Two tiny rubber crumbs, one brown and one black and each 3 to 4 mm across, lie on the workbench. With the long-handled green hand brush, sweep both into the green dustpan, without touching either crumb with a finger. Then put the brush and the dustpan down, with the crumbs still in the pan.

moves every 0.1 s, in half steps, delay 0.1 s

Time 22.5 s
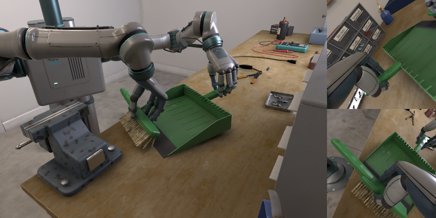C530 R483587392464592486573537557031t515520622i521568623m504566623r487563619l472562608e397534385 L542583416510599498466505594017t515471622i521438623m504439623r488442620l473441608e514565520

R561496492501500497500
R561494506503500491500
R557496523507500486500
R549496525510500482500
R538498518509500480500
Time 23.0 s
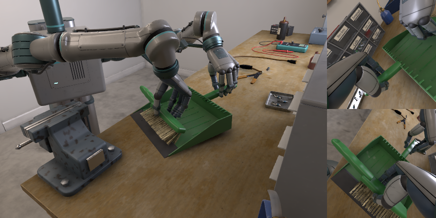C530 R499586394469595490575531558031t516520622i521568623m504565623r487563619l472562608e413541398 L542583417510599498466505594017t515471622i521438623m503439623r488442620l473441608e514565520

R520498509505500485500
R506500501t500524493r501496499
hold
hold
R499480498
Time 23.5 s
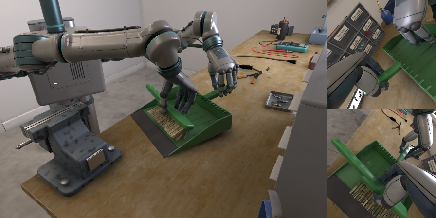C530 R503586396477597492577523559031t515520622i521568623m504566623r488563619l472562608e414542399 L542583417510599498466505594017t515471622i521438623m503439623r488442620l473441608e514565520

R491458497
R466454498499500503500
R438462499497500507500
R413478501497500509500 Lt500478492m501506497r500504498
R400494503495500510500e412458440
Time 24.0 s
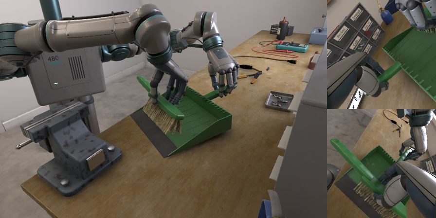C530 R494577396474596491576526559031t515521622i521568623m504566623r488563619l472562608e408535395 L542583416510599498466505594017t515471622i521438623m504439623r488442620l473441608e514565520

R399504505496500512500
R406510506496500512500
R431524504497500509500
R459538503497500507500
R481540500
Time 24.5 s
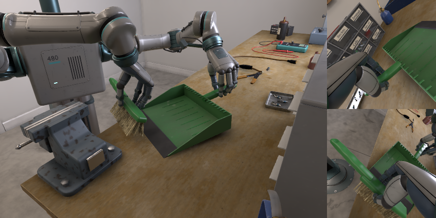C530 R472581397466593487574535558031t515521622i521568623m504566623r488563619l472562608e387526383 L542583417510599498466505594017t515471622i521438623m504439623r487441620l473441608e514565520

R494530499
R500514500
hold
hold
hold
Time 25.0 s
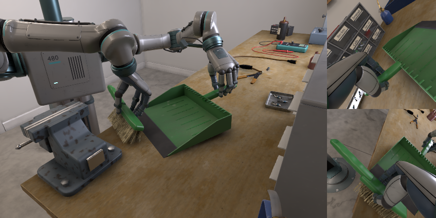C530 R470586397465593487573536557031t515521622i521568623m504566623r488563619l472562608e386527382 L542583417510599498466505594017t515471622i521438623m504439623r487441620l473441608e514565520

R505502504
R512502507 Lm501505498r501505498
R519502511
R527500516
R538500511
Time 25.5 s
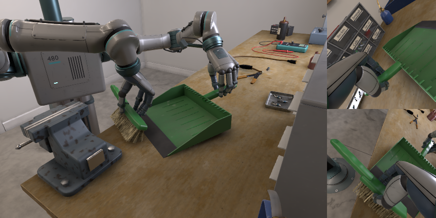C530 R473586399464592486573537557031t515521622i521568623m504566623r488563619l472562608e388528383 L542583416510599498466505594017t515471622i521438623m505439623r487442620l473441608e514565520

R552500500
R563498491
R566496488
R561496499502500496500
R556496514505500490500
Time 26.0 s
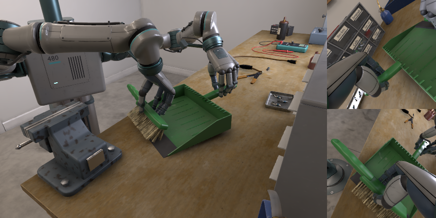C530 R488586398464592487573537557031t515520622i521568623m504566623r488563619l472562608e402532390 L542583416510599498466505594017t515471622i521438623m505439623r487442620l473441608e514565520

R547496522508500483500
R539496520509500480500
R525500513507500486500
R512502507
hold
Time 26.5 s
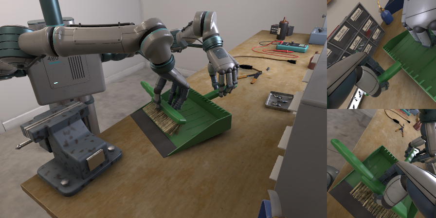C530 R499585402475597492577524559031t515520622i521568623m504566623r488563619l472562608e408536394 L542583417510599498466505594017t515471622i521438623m505439623r487442620l473441608e514565520

hold
hold
R497476499
R494454494502500496500
R481448474505498492500
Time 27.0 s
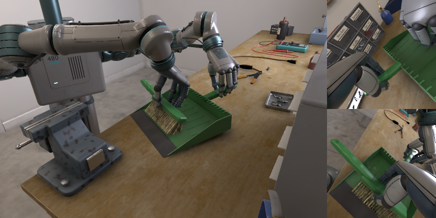C530 R499582402476597493577524559031t515521622i521568623m504566623r488563619l472562608e408535395 L542583416510599498466505594017t515471622i521438623m505439623r487442620l473441608e514565521

R465456449506494487500 L501498502
R451476427510492482500e433506436 L510498505500502500500t501478492m499504498r500504498
R443494411513492480500 L524500511
R442504409513490480500 L531500516
R447508418511490481500 L534500519
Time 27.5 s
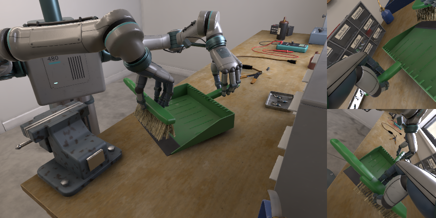C530 R488576385491600500576507565031t515520622i521568623m504566623r488563619l472562608e394535383 L546583418510599498467505594017t515471622i521438623m504439622r487441619l473441608e514566521

R463518443507494486500 L533498522
R478526466505498492500 L535498521
R492516488503498498500 L532500517
R499504498 L526500514
L515500509
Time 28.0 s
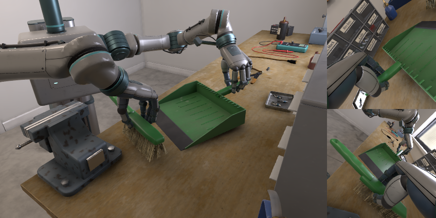C530 R481580374501600505573496569031t515520622i521568623m504566623r488563619l472562608e383541374 L555583423510600498467505594017t515471622i521438623m504439622r487441619l473441608e513567522

R498498501
Lm501505498r501503499
hold
R500500500
R502510499501502497500 L501504502498500501500
R502520496503504493500 L502510503496500505500
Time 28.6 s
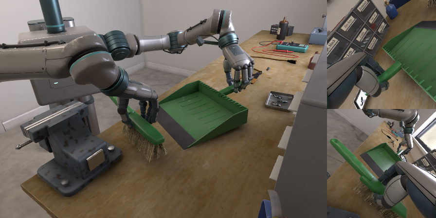C530 R481580374500600505573496569031t515520622i521568623m504566623r488563619l472562608e383542374 L556583424510599498467505594017t515471622i521438623m505439622r487441619l473441608e513567522

R501522497t502524493m500494498 L504514502495500508500
R500516500 L504514502497500507500
L504516502496500505500
R500500500 L504514502496500505500
hold
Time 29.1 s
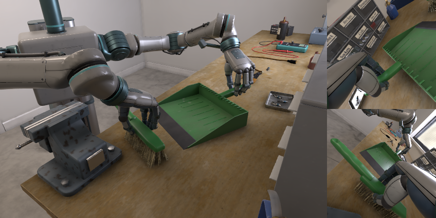C530 R481585374503600507574493567031t515520622i521568623m504565623r488563619l472562608e382544373 L557587424504600495467506594017t515471622i521438623m505439622r487441619l473441608e512568523

hold
L498498501
hold
hold
L500500500
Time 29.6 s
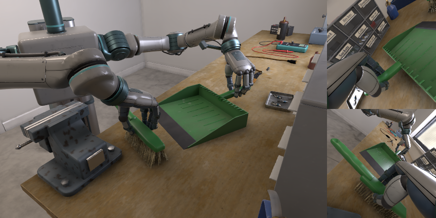C530 R481585374503600507574493567031t515520622i521568623m504565623r488563619l472562608e382544373 L557588424503600494466507594017t515471622i521438623m505439622r487441619l473441608e512569523

R500500500
R500502500
Lt502477491
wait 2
Rt501512498i500493499m500497499r500498499 Lt501488497i500506499m500502500r500501499
Rt499500500i499500500m500501500r500501500 Lt499500500i500501500m500501500r500501500
R500504500t500498500i500502500m500502500r500502500l500502500 Lt500502500i500498500m500498500r500498500l500498500
Rt500496500i500504500m500504500r500504500l500505500 Lt500504499i500496500m500496499r500496500l501496500
Rt500495499i500509499m500509499r500510500l500511500 Lt500508499i500490500m500490499r500488500l500489500
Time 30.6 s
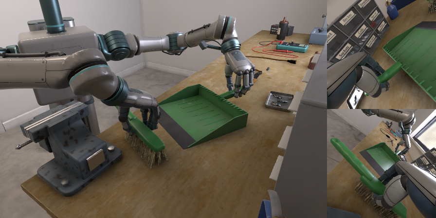C530 R481585374503600506574493567035t515518622i521570624m504567623r488564619l472563608e382544373 L557588424503600494466507594021t515473622i521436623m505438623r487440619l473440608e512569523

Rt500497499i500507499r500510500l500510500 Lt500506500m500491500r500488500l500489500
Rt500503500i500503499m500505500l501507500 Lt500502500i500495500r500492500l499489500
Ri500499499l500505499 Lt500499500m499498501
Rt500504500 Lt500498500
hold
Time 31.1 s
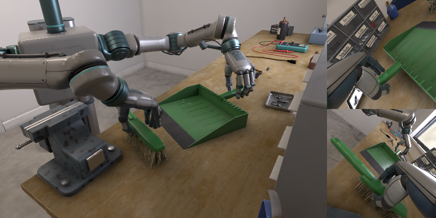C530 R481586374503600506574493567043t515518622i521576623m504576623r488575619l472576608e382544373 L557588424503600494466507594035t515478622i521428623m504428623r487428619l473426608e512569523

Rt500502500m500499500l500501500
hold
hold
Rt500496500i500505500m500505500r500505500l500505499 Lt500505500i500495500m500495500r500495500l500495499
hold
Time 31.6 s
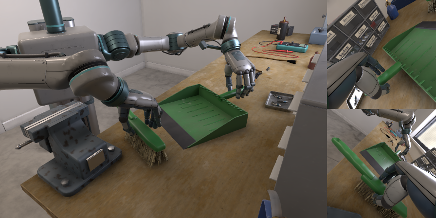C530 R481586374503600506574493567041t515519622i521576623m504575623r488575619l472577607e382544373 L557588424503600494466507594034t515477622i521428623m504428623r487427619l472425608e512569523

hold
Rt500498500i500501500 Ll500499500
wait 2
R500492500t500492500i500507500m500507500r500508500l500507498 L500492500t500507500i500493500m500493500r500493500l500494499
R498472501t500490500i500509500m500510500r500511500l500508497 L500472500t500513500i500487499m500487500r500487500l500491498
R497450502i500508500l500507498e500486504 L500450504l500492498
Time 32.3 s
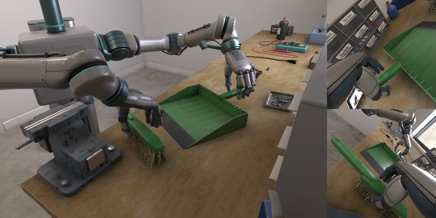C530 R481585374503600506574493567053t515513622i521582623m504582623r488582620l472583606e382544373 L557587424503600494466507594047t515483622i521421623m504421623r487421620l472419607e512569523

R493434507 L501432513l500494498
R486424516 L502422525
R477420527 L505420544
R471426533 L507426552
R475440528 L506442543
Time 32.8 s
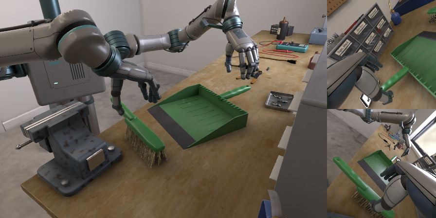C530 R478567377504600506574493567069t515505622i521590623m504590623r488591619l472590604e379536375 L558569430503600494466507594069t515495622i521410622m504410623r487410619l472410604e514565521

R483462518 L504462528
R491484508 L503482512
R498496501
hold
hold
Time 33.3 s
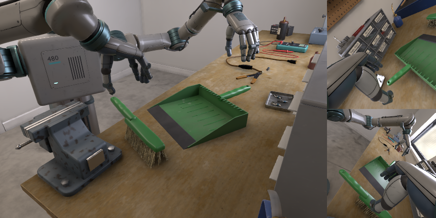C530 R474558382504600506574493567069t515505622i521590623m504590623r488591619l472590604e375531376 L559560437503600494466507594069t515495622i521410622m504410623r487410619l472410604e514564521

hold
hold
hold
hold
hold
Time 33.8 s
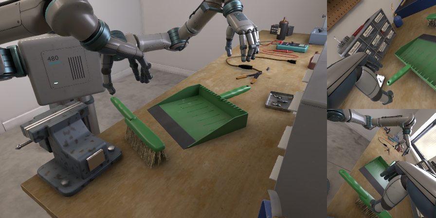C530 R474558382504600507574493567069t515505622i521590623m504590623r488591619l472590604e376531376 L559560436503600494466507594069t515495622i521410622m504410623r487410619l472410604e514564521

hold
hold
